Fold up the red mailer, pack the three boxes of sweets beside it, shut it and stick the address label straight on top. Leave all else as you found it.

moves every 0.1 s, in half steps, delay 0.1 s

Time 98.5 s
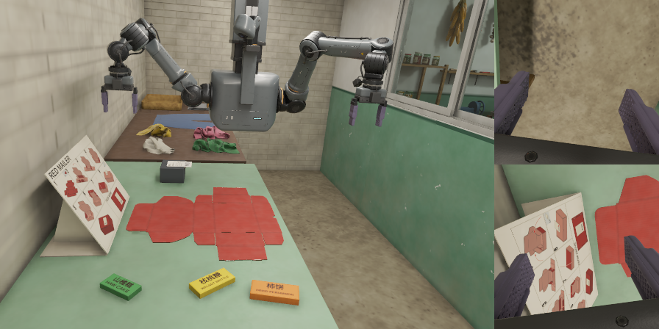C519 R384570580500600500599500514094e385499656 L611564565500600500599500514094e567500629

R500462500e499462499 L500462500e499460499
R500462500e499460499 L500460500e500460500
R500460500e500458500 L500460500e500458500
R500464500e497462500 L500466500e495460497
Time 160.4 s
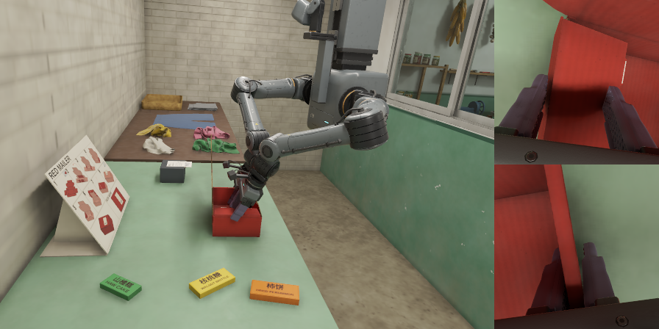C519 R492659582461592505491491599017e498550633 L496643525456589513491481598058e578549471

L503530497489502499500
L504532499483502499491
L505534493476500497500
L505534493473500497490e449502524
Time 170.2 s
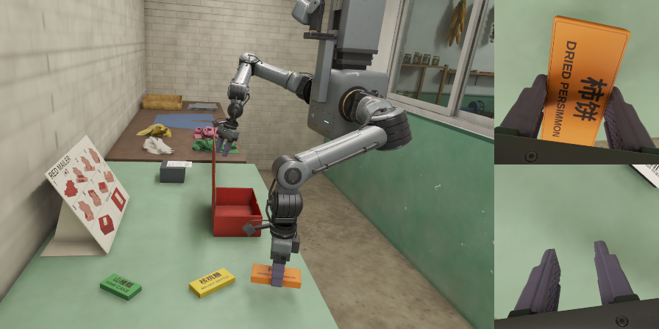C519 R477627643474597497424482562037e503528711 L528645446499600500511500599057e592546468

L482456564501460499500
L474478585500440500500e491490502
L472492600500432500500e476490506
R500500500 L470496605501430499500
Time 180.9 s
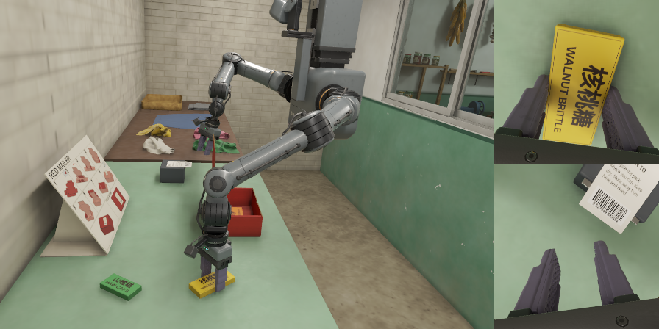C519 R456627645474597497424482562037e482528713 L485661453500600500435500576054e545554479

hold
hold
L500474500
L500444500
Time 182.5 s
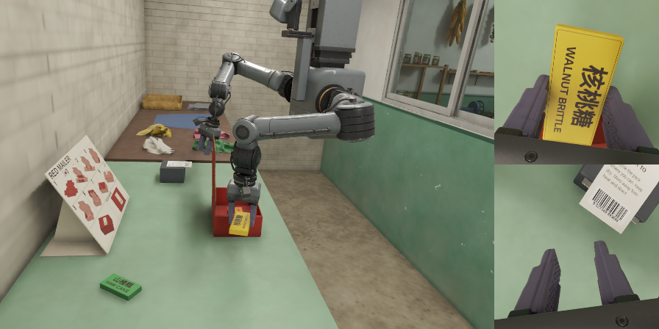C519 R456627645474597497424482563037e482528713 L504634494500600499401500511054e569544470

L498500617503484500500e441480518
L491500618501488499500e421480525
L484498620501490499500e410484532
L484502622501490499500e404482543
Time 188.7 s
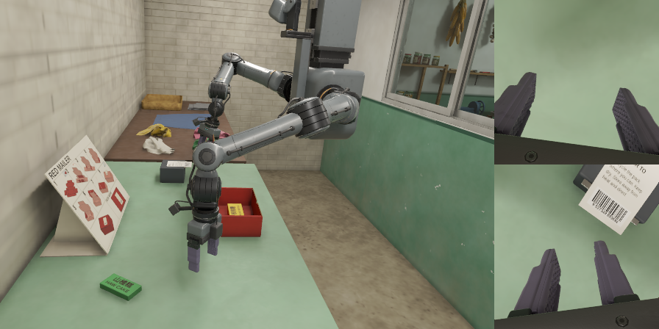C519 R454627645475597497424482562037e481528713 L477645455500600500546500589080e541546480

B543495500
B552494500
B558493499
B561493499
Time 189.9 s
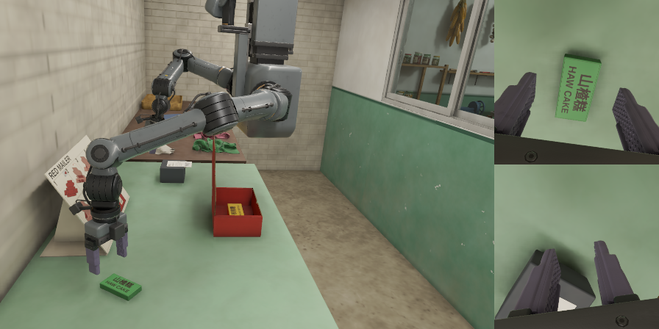C519 R395626637474597497424482563037e422528704 L417644446500600500546500589080e481546471

hold
hold
hold
hold
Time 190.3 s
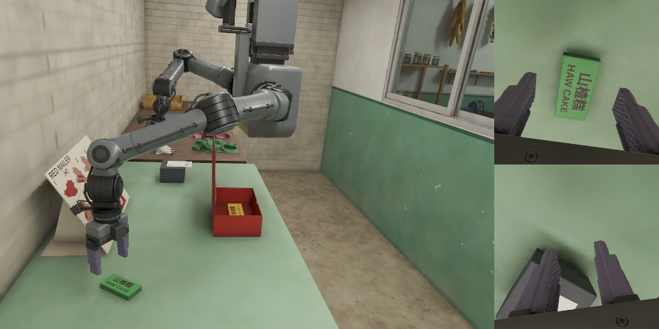C519 R396627637474597497424482563037e422528704 L418645446500600500546500589080e482546471

L509512498
L516524494500500500497
L525536491
L527540492
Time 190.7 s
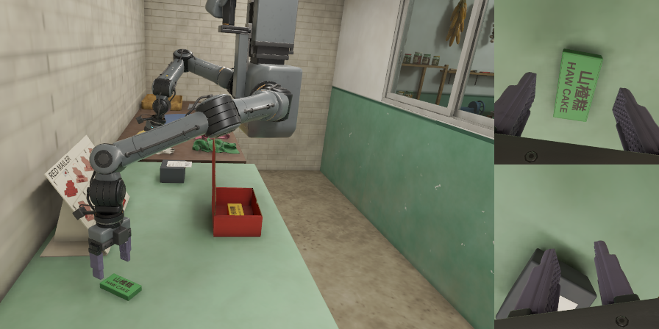C519 R396627637474597497424482563037e422528704 L420648446500600500546500589080e483547471

L526536493
L519530494
L509526495
L501524499
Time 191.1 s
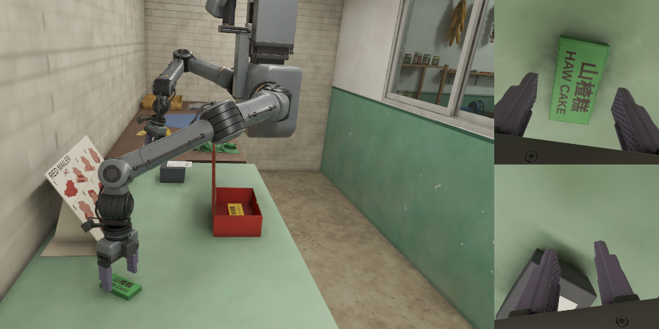C519 R396627637474597497424482563037e422528704 L425656444500600500546500589077e486550469

L500524500
L500522500
L501514501
L500504500
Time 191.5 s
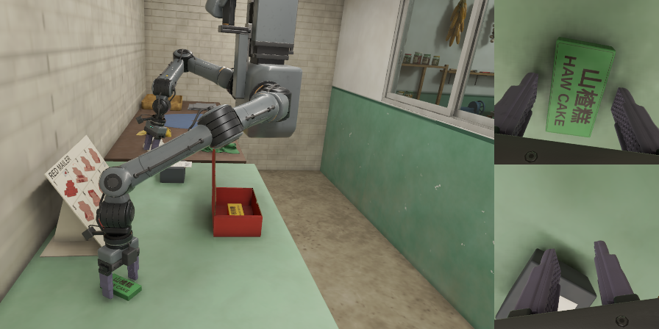C519 R396627637474597497424482563037e422528704 L425661444500600500546500589077e484553470

hold
L500500500500500500466
L500500500
hold
hold
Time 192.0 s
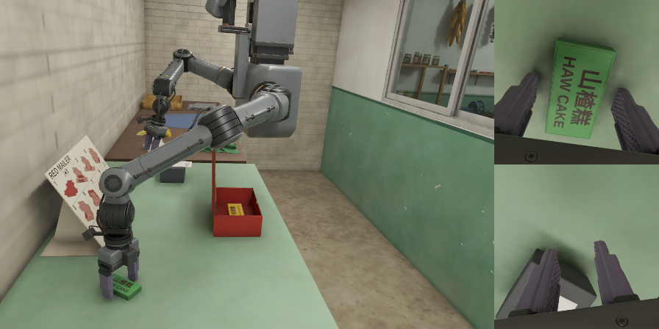C519 R396627637474597497424482563037e422528704 L425661444500600500546500589075e484553470

hold
hold
hold
L500500500500500500493
L500500500500500500504
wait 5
L500482500
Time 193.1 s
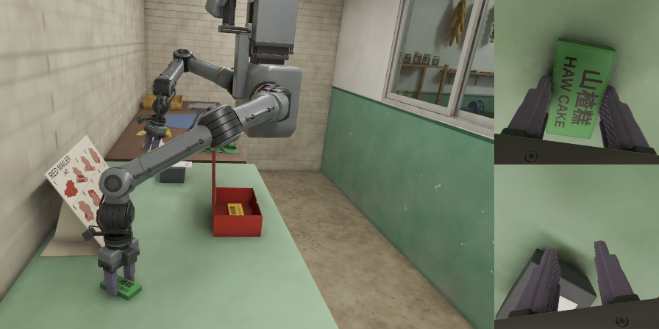C519 R396627637474597497424482563037e422528704 L425661444500600500546500589049e484553470

L500460500
L499438499
L500426500
L500420500
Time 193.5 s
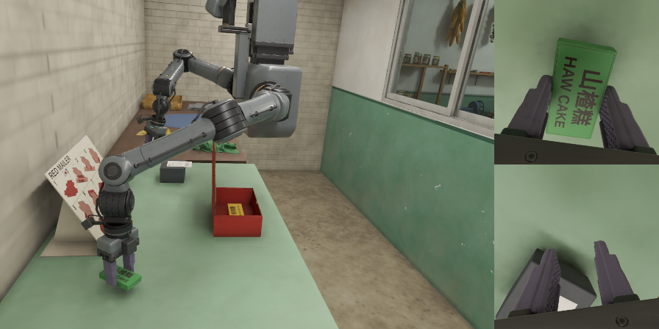C519 R396627637474597497424482563037e422528704 L425651444499600500546500589049e487549468

L500422500
L500436500
L500454500
L500476500
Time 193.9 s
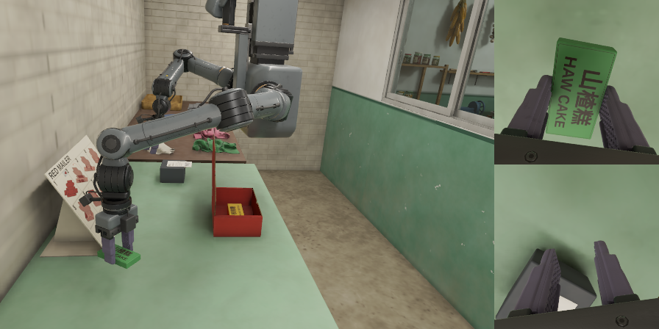C519 R396627637474597497424482563037e422528704 L425636444500600500546500589049e491542467

L500492500
hold
hold
B499500500
B493501500
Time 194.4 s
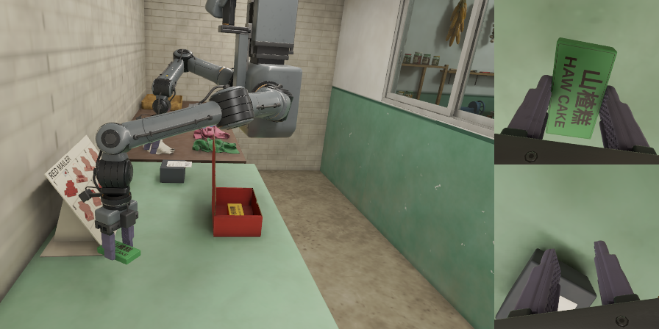C519 R396627637474597497424482563037e422528704 L425634444500600500546500589049e491540467

B481502500
L503500500 B468504500
B456505501
B448506501
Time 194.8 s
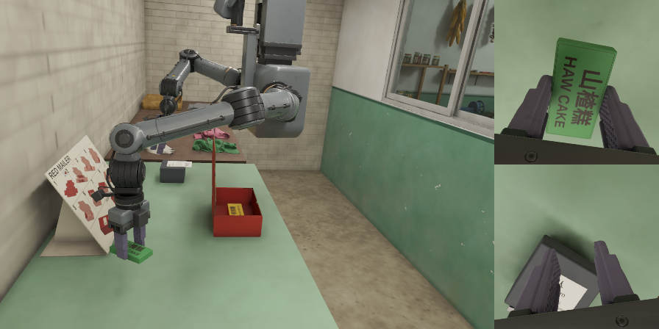C519 R405627638474597497424482563037e429528705 L435634445500600500546500589049e498540468

B442506501
B439506501
B439507501
B443507501
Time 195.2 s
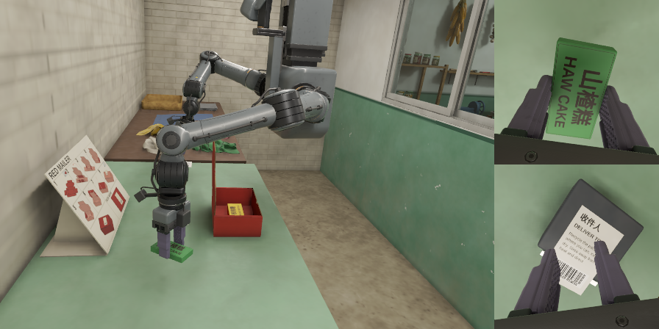C519 R431627642474597497424482562037e454528709 L461634449500600500545500589049e524540472

B449506500
B458504500
B468503500
B481502501
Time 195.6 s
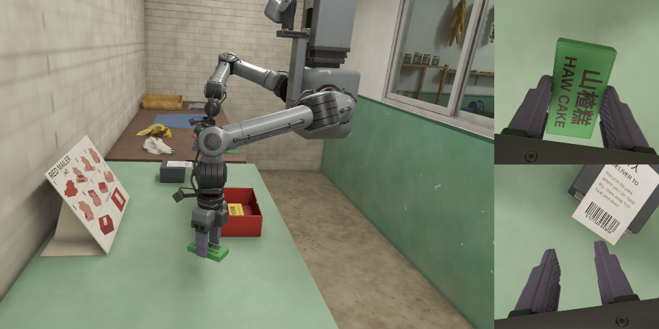C519 R453627645474597497424482562037e476528712 L483634452500600500545500589049e547540475

hold
hold
hold
hold
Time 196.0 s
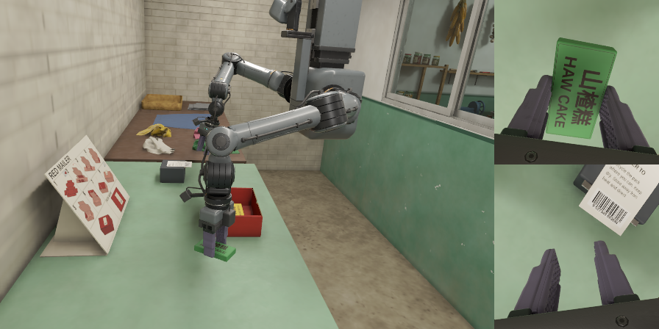C519 R455627645474597496424482562037e481528713 L485633452500600500545500589049e552540476

hold
hold
L516500521500514500500
L534498544500528500500
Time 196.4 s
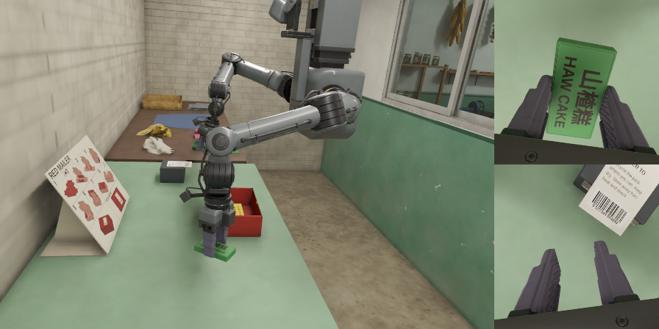C519 R455627645474597497424482562037e481528713 L486634453500600500546500589049e551540476

L552500567500542500500
L562500584500552500500
L563500597500558500500
L555500601501558499500
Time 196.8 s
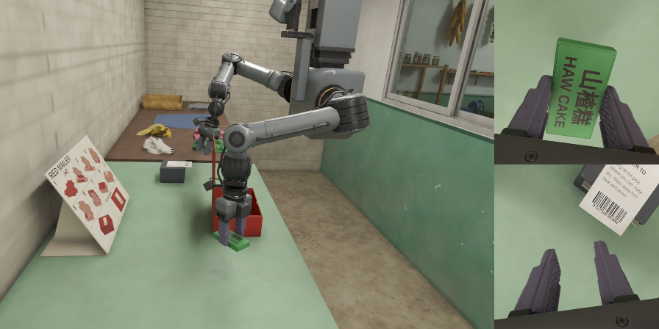C519 R455627645474597496424482562037e481528713 L498634469499600499574501568049e565540471

L541500606501548499500
L524500610501534499500e496494501
L508500614501524499500e467486508
L495500617501520499500
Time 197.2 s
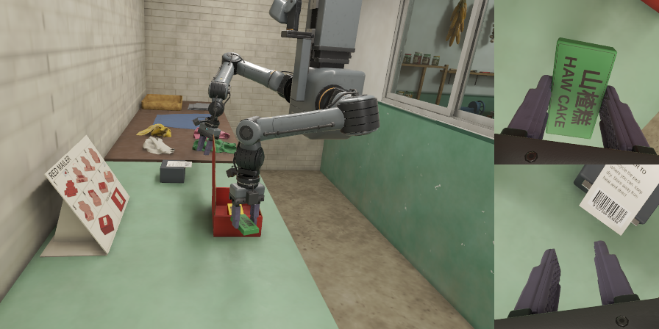C519 R455627645474597497424482562037e481528713 L505634493500600500592500540049e571540470

L488500621500518500500
L485500621500516500500
L485500621501516499500e410482538
L485498621501518499500
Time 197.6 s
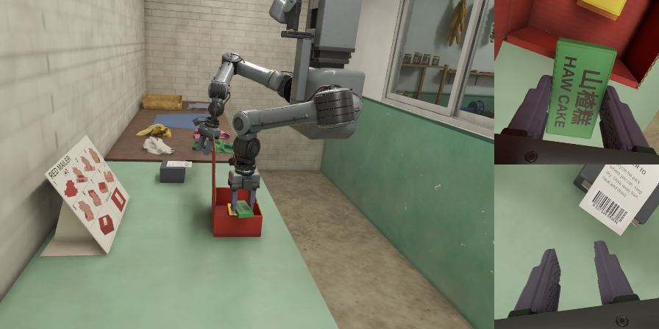C519 R455627645474597497424482562037e481528713 L503634519500600499596500528049e556537474

L485498618500518500500
L485500613501516501500
L488500591503512500500
L491498567501510499500
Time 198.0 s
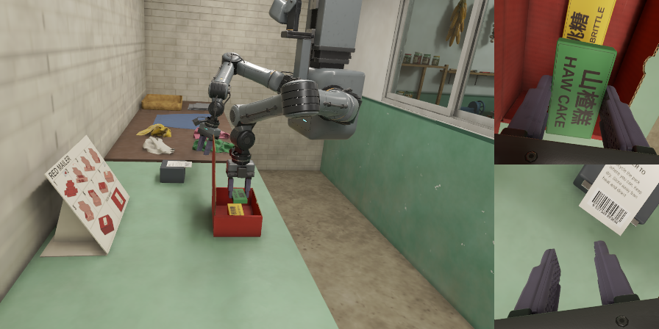C519 R455627645474597497424482562037e481528713 L499634544500600500599500515049e536535486

L495498537
hold
hold
hold
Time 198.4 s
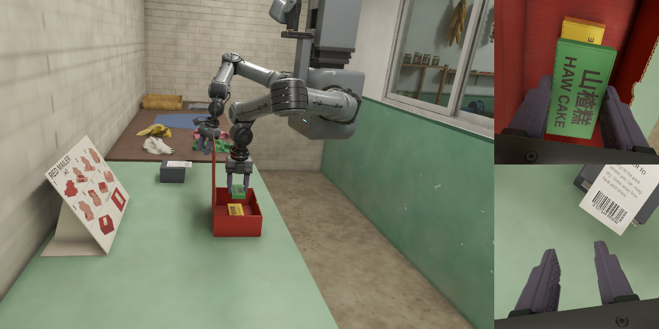C519 R455627645474597497424482562037e481528713 L498633551500600500599500512049e529535491

hold
hold
L499522499
L499544499
L500554500e488530505
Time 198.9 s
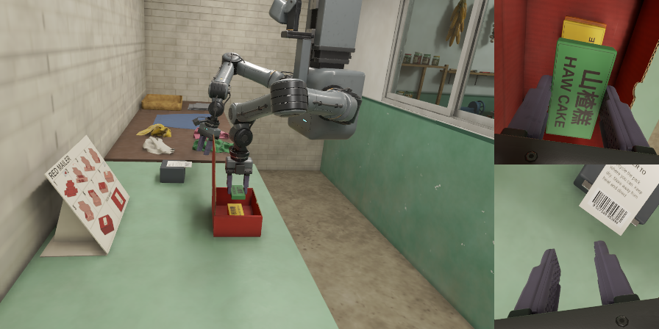C519 R455627645474597496424482562037e481528713 L498635551500600500599500512049e528536491

L500554500e487524509
L499548501e490524507
L500538503
L500524500
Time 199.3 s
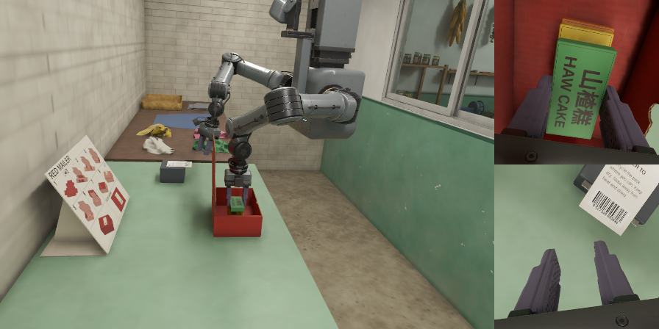C519 R455627645474597497424482562037e481528713 L498647551500600500599500512049e526542493

L500514500501500501520
hold
hold
hold
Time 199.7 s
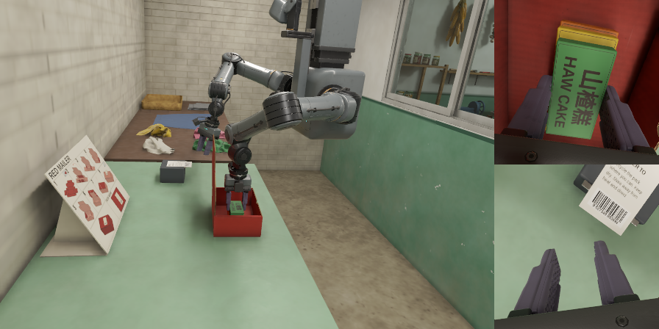C519 R455627645474597497424482562037e481528713 L498651551500600500599500512049e525545493

hold
hold
hold
hold
L500480500
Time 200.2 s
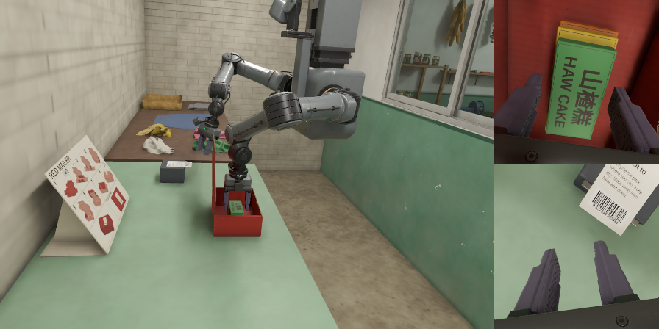C519 R455627645474597497424482562037e481528713 L498651551500600501599500512069e525545493

L500456497500500500496
L505440493
L512432486499500499478
L521434476
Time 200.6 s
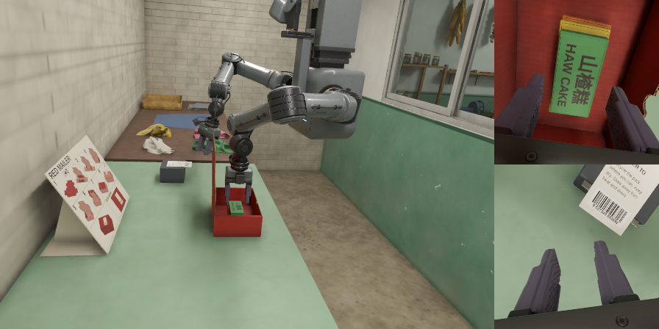C519 R455627645474597496424482562037e481528713 L499641550500600501599500512058e528540491

L527446465500500500485
L530458465
L526468472
L512484484
